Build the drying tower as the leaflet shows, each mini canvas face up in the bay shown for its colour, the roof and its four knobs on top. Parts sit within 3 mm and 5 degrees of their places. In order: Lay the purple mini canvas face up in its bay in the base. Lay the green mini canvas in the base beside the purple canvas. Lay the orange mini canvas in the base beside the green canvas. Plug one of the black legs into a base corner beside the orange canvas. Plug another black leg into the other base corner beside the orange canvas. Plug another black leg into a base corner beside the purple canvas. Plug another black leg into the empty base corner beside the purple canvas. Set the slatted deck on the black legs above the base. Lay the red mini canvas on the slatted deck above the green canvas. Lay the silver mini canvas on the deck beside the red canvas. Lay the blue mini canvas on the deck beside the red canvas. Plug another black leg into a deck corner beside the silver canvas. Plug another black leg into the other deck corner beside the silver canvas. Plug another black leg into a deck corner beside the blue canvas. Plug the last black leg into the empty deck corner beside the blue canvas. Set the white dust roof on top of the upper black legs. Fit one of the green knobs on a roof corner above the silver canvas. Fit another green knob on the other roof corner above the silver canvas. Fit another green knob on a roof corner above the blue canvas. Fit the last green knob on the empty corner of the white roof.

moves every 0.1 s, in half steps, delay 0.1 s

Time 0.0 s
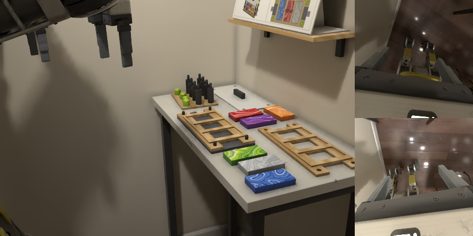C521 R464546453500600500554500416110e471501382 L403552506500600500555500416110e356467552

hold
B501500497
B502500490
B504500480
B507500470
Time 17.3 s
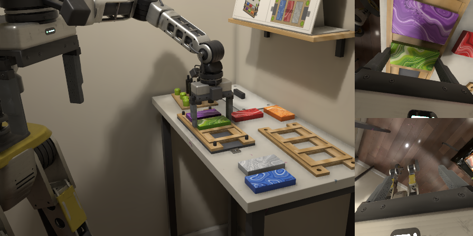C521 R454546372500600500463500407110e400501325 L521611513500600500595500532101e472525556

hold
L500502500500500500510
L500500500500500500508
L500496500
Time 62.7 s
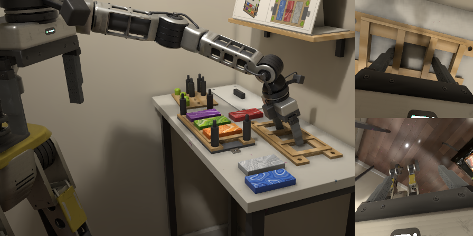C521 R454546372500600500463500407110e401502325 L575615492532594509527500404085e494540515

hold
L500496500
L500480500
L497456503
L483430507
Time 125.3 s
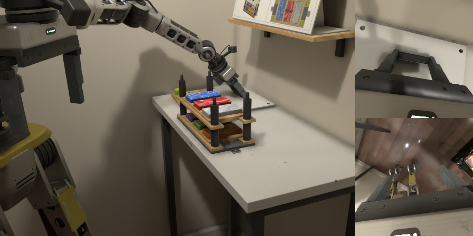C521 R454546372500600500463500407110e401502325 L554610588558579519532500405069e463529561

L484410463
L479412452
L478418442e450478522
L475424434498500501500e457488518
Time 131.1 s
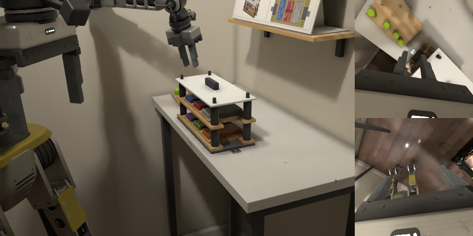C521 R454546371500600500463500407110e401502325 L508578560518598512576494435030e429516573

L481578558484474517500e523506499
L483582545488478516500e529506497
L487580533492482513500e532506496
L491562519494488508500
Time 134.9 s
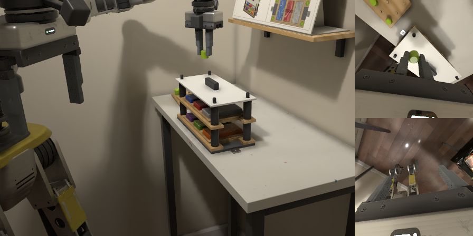C521 R454546372500600500463500407110e401502325 L520562538500600500574500433023e455519566

L546488404500514500500
Re500500500 L546508404500514500500e571498451
L544524405497514499500
L544530405497514499500
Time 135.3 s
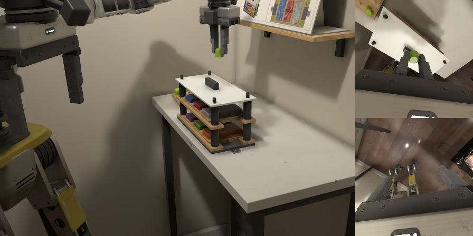C521 R454546371500600500463500407110e401502325 L528559519500600501567501426023e471520556

L544536407500512500500
L543538411499512498500
L538540415499512498500
L530540434499508498500
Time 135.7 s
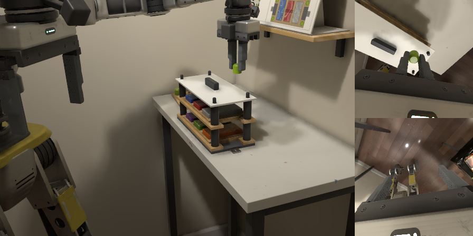C521 R454546371500600500463500407110e401502325 L539567496500600500559500419023e485522542

L516536466499504498500
L507526487
hold
L500502500500500500500
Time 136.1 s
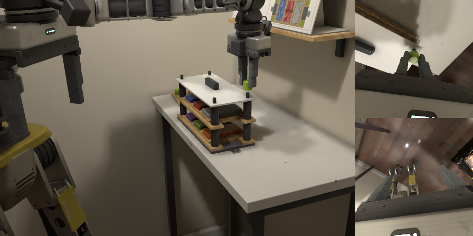C521 R454546372500600500463500407110e401502325 L543574486500600500555500417023e489524534

hold
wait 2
L500504500
L500506500
L500508500
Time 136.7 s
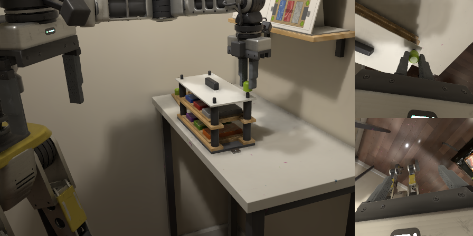C521 R454546372500600500463500407110e401502325 L543575486500600500555500417023e489525534

L500510500
L500512500
L500510500
L500510500
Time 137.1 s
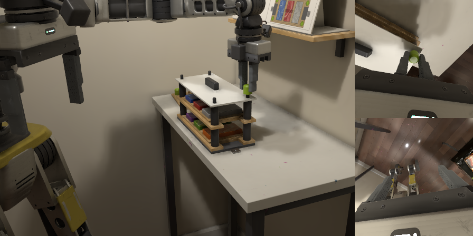C521 R454546371500600500463500407110e401502325 L543577486500600500555500417023e489525534

L500510500
L500510500
L500506500
hold
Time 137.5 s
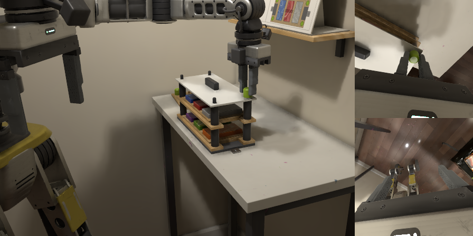C521 R454546372500600500463500407110e401502325 L543579486500600500555500417023e489526534

L500502500
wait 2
L500500500500500500510
L500498500500500500509
L501496502
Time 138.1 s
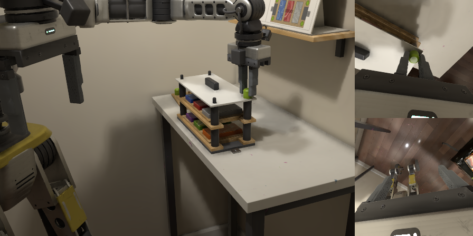C521 R454546372500600500463500407110e401502325 L543580486500600500555500417031e489526534

L501492502
L500478500
L497464503
L488456523499502503500
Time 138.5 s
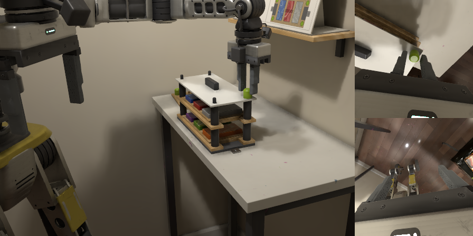C521 R454546372500600500463500407110e401502325 L543577487500600500555500417032e489525534

L475458548499504504500
L464476572499506503500
L455498590497508505503
L453508596498508507500
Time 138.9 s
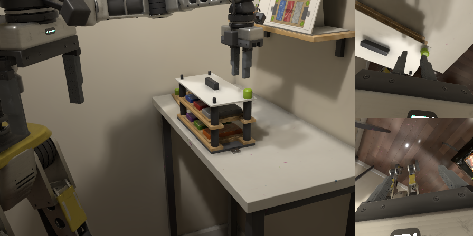C521 R454546371500600500463500407110e401502325 L538569496499600499553500415032e484523543

L453508596497508505500
L450508595497508505500
L450508595498508507500
L453508596498508507500
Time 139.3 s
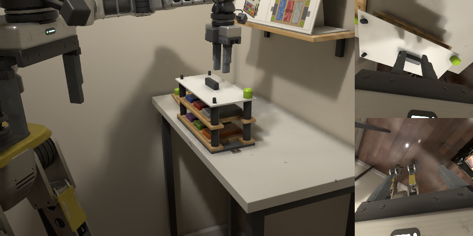C521 R454546372500600500463500407110e401502325 L527571518495600497548500412035e469522558

L453510596498508507500
L452510595498508507500
L450508595498508507500
L451508597498508507500
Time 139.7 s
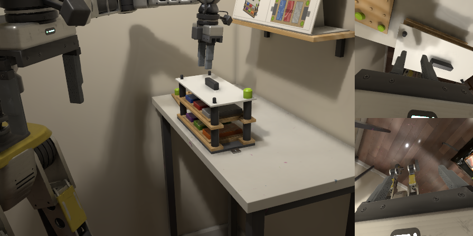C521 R454546372500600500463500407110e401502325 L517573539490599496542500409035e455520566

L452512595498508507500e449494518
L456524587497506505500e456498514
L461538577497506505500e467496508
L476562549499506504500e489500504
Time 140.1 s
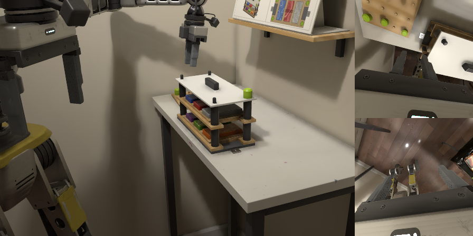C521 R454546371500600500463500407110e401502325 L506576560485599494536500407035e443518570

L488584523499506504500
L498594507
L499594503501502502500
L500570500
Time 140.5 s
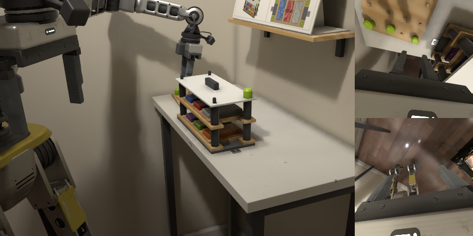C521 R454546371500600500463500407110e401502325 L503594567482598494533500405035e444519570

L500542500
L500520500
hold
hold
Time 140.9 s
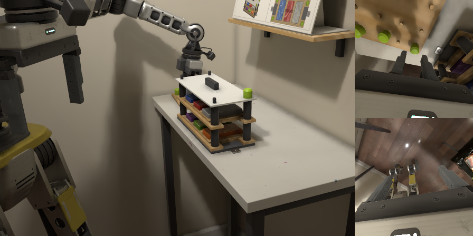C521 R454546372500600500463500407110e401502325 L502605567481598494532500405035e448520569

hold
L499508498
L499518498
L499526498498502501500
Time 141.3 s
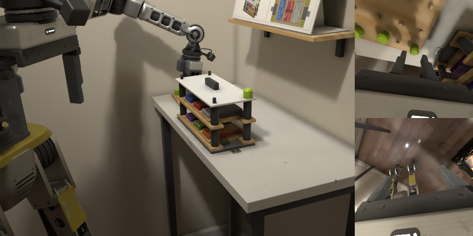C521 R454546371500600500463500407110e401502325 L503606567481598494532500405035e448520569

L500530500
L500524500
L500514500
hold
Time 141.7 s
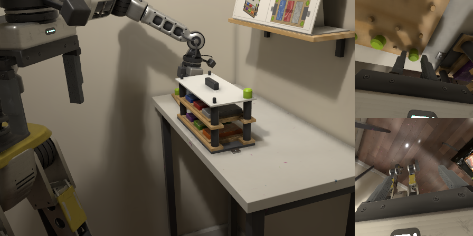C521 R454546372500600500463500407110e401502325 L503611567481598493531499405035e451521568

L500502500
L500500500502500499480
L500500500
hold
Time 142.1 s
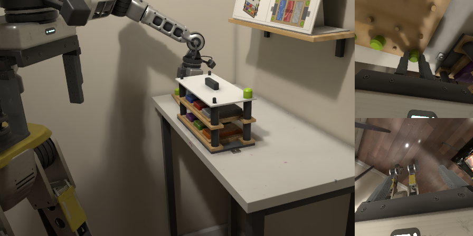C521 R454546372500600500463500407110e401502325 L502612567481598494531500405023e451521568

hold
L500498500
L500482500
L500460500
L500432500
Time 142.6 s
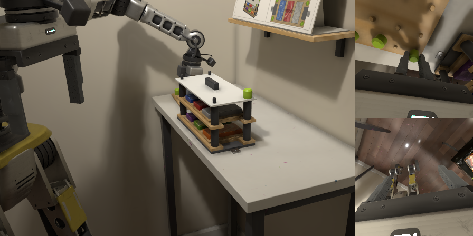C521 R454546372500600500463500407110e401502325 L503609567481598494531500405023e450521568

L500410500
L500402500
L499402498498500501500e473498508
L501408491
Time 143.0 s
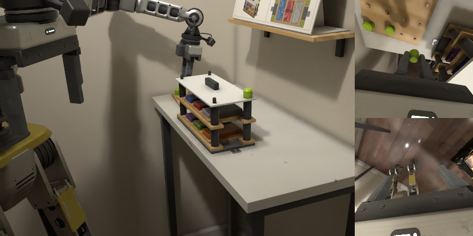C521 R454546371500600500463500407110e401502325 L503589567482598494531500405023e443518570

L504418480
L510440451
L516462424
L520480408
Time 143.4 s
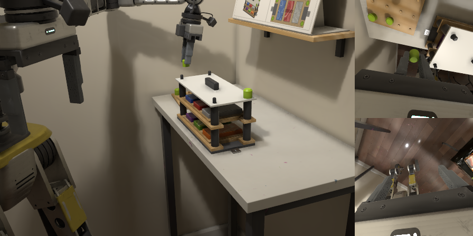C521 R454546372500600500463500407110e401502325 L504574562482598494531500405023e442518571

L520492402
L519498400
L520498402
L522496401
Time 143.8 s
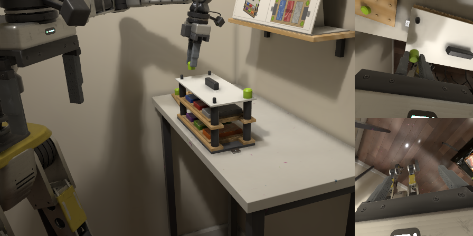C521 R454546372500600500463500407110e401502325 L508571538481598494531500405023e450519568

L521496399
L519498400
L520498402
L520498402e562504458
